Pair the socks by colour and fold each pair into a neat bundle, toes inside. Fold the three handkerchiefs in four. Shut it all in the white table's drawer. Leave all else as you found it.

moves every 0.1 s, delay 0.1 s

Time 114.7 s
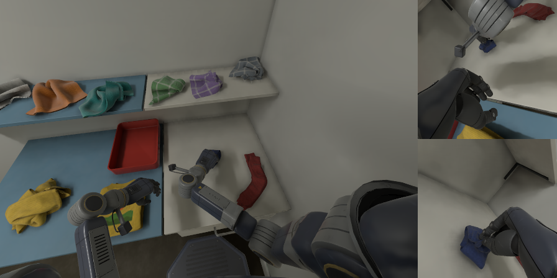C552 R499669351522587544540451578000t515549623i523554627m502548626r488547621l473549609e541633261 L443660301506600507436509424023t515472624i521434625m504434625r488434621l472432609e453630213 E490552

hold
R499501499
hold
hold
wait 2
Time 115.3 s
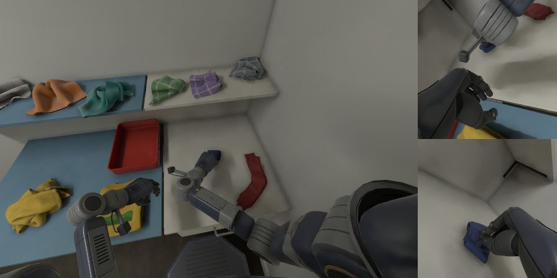C552 R499672350524586544541450576000t515549623i523554627m502548626r488547621l473549609e541633262 L443660301506600507436509424023t515472624i521434625m504434625r488434621l472432609e453631213 E490552

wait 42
R500499494t506532480i496475488m503489493r500501500l499501500
R501499490t503514492i497487494m502497497r500505500l498507501
R500498488t501491500i498505499m501511499r500514501l499512501
R499498488t499479502i499510500m499516501r500518502l500514500
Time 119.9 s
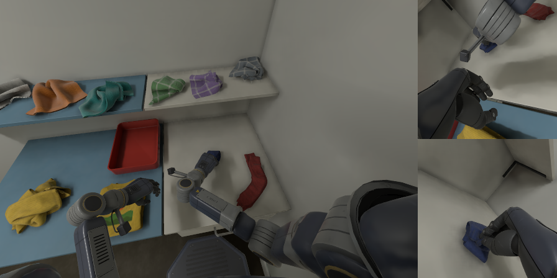C552 R499672348523587544541450576000t516550623i523556627m505551627r488548621l472550609e542633260 L443660301506600507436509424023t515472624i521434625m504434625r488434621l472432609e453631213 E490552

R497498489t499476503i499510498m500512500r500513500
R496499489t499482502m501509499l501506499
R496498489t500494501i499501499m501502499l501504500
R497496490499500500500t500501500
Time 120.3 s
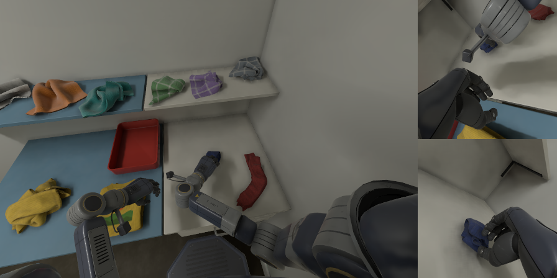C552 R498671343524586544541450576022t515528625i521565625m504564626r488564622l472564609e543633259 L443660301506600507436509424023t515472624i521434625m504434625r488434621l472432609e453631213 E490552

R499494492498498501500m500499500l500502500
R500491495497497501500
R500489496497497501500
R501489496497496502500
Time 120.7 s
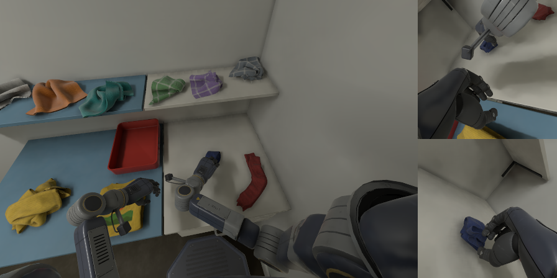C552 R498668340522588542539452579021t515529625i521565625m504565625r488565622l472567609e545633257 L443660301506600507436509424023t515472624i521434625m504434625r488434621l472432609e453631213 E490552

R501489496497496502500
R501490497497497501500
R500494498
R499498499500499500500
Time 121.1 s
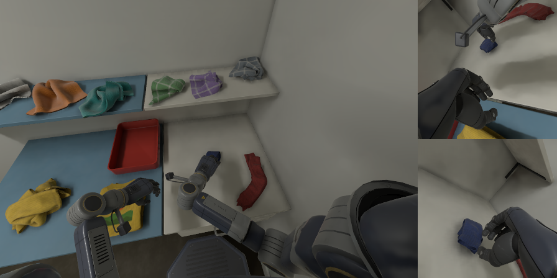C552 R498664339517590540536457583021t515529625i521565625m504565625r488565622l472567609e547634255 L443660301506600507436509424023t515472624i521434625m504434625r488434621l472432609e453631213 E490552

hold
hold
hold
R504500494499501501500t500497500i500503500m500503500r500503500l500503500
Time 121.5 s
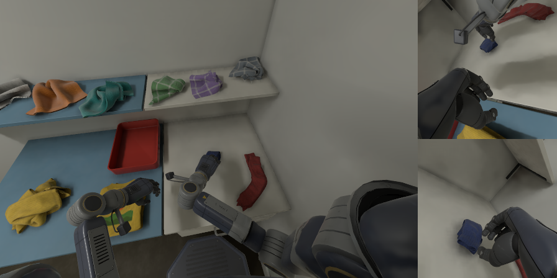C552 R498663339517591539535458583021t515529625i521565625m504565625r488565622l472567609e547634255 L443660301506600507436509424023t515472624i521434625m504434625r488434621l472432609e453631213 E490552

R509500490498502502500
R514500486497503502500r500503500
R517500483496504502500
R519501481495504502500
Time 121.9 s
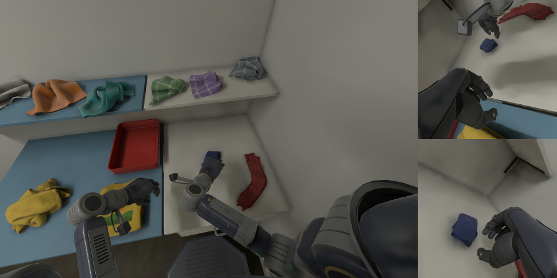C552 R503663334515592535539462584027t515526625i521568625m504568625r488568622l472570609e550634252 L443660301506600507436509424023t515472624i521434625m504434625r488434621l472432609e453631213 E490552

R520502480494504502500
R521502480494504503500
R522502480494505503500
R521503480494505503500
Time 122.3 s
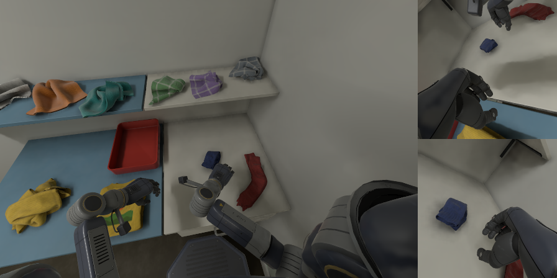C552 R512664325513596526546471584027t515526625i521568625m504568625r488568622l472570609e557633245 L443660301506600507436509424023t515472624i521434625m504434625r488434621l472432609e453631213 E490552

R521503480495504502500
R522503480495505503500
R523504479494505503500
R524506478494505503500
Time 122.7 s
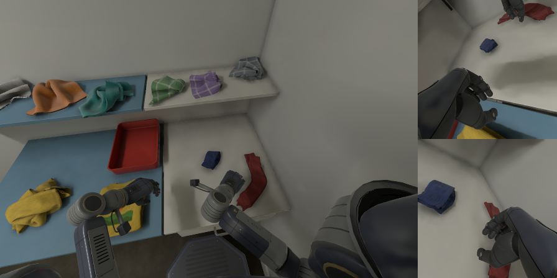C552 R522666317510598517554481582027t515526625i521568625m504568625r488568622l472570609e563631237 L443660301506600507436509424023t515472624i521434625m504434625r488434621l472432609e453631213 E490552

R525507478495505504500
R524508479495506504500
R521509481495506503500
R515511485495504503500
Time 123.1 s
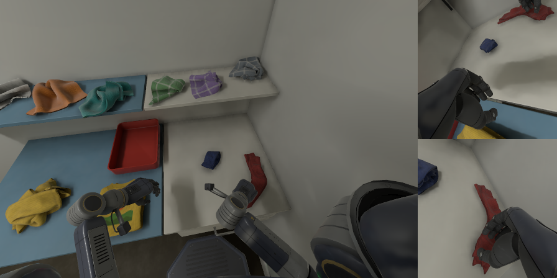C552 R533669307505600508561491579027t515526625i521568625m504568625r488568622l472570609e570626227 L443660301506600507436509424023t515472624i521434625m504434625r488434621l472432609e453631214 E490552

R509512490496503502500
R505514493498502501500
R502514496
R500508498
